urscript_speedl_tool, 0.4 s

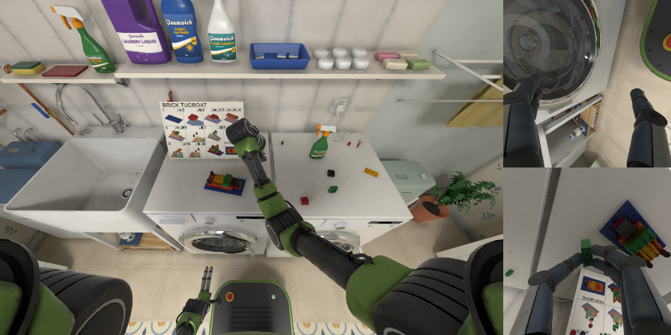R 7 612 517, -7 99 9, -86 -1 -52, 9, tips 0 -13 145, 12 13 146, -12 13 146. L -219 1084 95, 0 69 72, 0 72 -69, 126, tips 0 75 145, 12 -74 147, -12 -74 147. Base. Head 0 52. Camera 1595, 0 78 62, 100 0 0

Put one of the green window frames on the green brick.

speedl(in_tool([-0.100, 0.153, 0.010, -0.10, 0.20, -1.38]), a=5) # right
rq_move(255) # right
set_thumb([0.000, 0.000, 0.000]) # right
set_index([0.000, 0.000, 0.000]) # right
set_middle([0.000, 0.000, 0.000]) # right
speedl(in_tool([-0.001, 0.000, 0.000, 0.00, 0.00, 0.00]), a=5) # left
rq_move(0) # left
set_thumb([0.000, 0.000, 0.000]) # left
set_index([0.000, 0.000, 0.000]) # left
set_middle([0.000, 0.000, 0.000]) # left
set_base([0.000, 0.000, 0.000])
set_head([0.00, 0.00])
